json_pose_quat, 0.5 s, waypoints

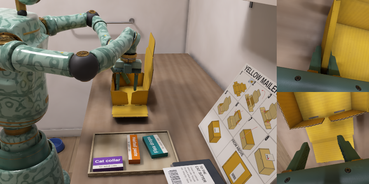R 528 -125 111, -6 0 -100, 100 -5 -6, 62. L 550 148 34, 46 -2 -89, -5 -100 -1, 9. Base. Camera 472 -1165 542, 9 91 -40, 100 -10 1
{"right": {"position": [0.528, -0.125, 0.111], "rotation": [0.021, -0.724, -0.689, 0.023], "gripper": 0.062}, "left": {"position": [0.550, 0.148, 0.034], "rotation": [0.002, 0.972, -0.026, 0.236], "gripper": 0.009}, "base": [0.000, 0.000, 0.000]}

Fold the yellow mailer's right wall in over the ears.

{"right": {"position": [0.532, -0.191, 0.111], "rotation": [0.091, -0.840, -0.535, 0.023], "gripper": 0.038}, "left": {"position": [0.551, 0.147, 0.028], "rotation": [-0.001, 0.972, -0.027, 0.232], "gripper": 0.004}}
